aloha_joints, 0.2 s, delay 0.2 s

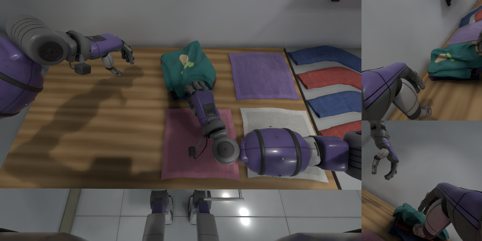R joints 64 44 -97 121 -62 -68 111, 438 -29 835, 72 32 -62, 62 12 78, 30, tips 15 24 125, 21 69 125, 4 70 126, -13 70 122. L joints 57 57 -34 117 56 -56 11, 516 186 893, 14 -9 -99, -83 53 -17, 40, tips 15 -19 125, 21 -74 126, 4 -74 126, -13 -75 122. Torso joints 406. Base. Head 0 66. Camera 154 0 1263, 41 0 -91, 0 -100 0
[1.001, 0.990, -0.600, 2.045, 0.970, -0.976, 0.194, 0.41, 0.015, -0.019, 0.125, 0.021, -0.074, 0.126, 0.004, -0.074, 0.126, -0.013, -0.075, 0.122, 1.114, 0.773, -1.692, 2.109, -1.086, -1.193, 1.933, 0.31, 0.015, 0.024, 0.125, 0.021, 0.069, 0.125, 0.004, 0.070, 0.126, -0.013, 0.070, 0.122, 0.406, 0.000, 0.000, 0.000, 0.001, 1.150]

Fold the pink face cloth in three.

[1.001, 0.990, -0.601, 2.044, 0.970, -0.975, 0.194, 0.42, 0.015, -0.019, 0.125, 0.021, -0.074, 0.126, 0.004, -0.074, 0.126, -0.013, -0.074, 0.121, 1.111, 0.802, -1.693, 2.268, -0.959, -1.288, 1.731, 0.37, 0.015, 0.022, 0.125, 0.021, 0.072, 0.125, 0.004, 0.072, 0.126, -0.013, 0.073, 0.122, 0.407, 0.000, 0.000, 0.000, 0.001, 1.149]
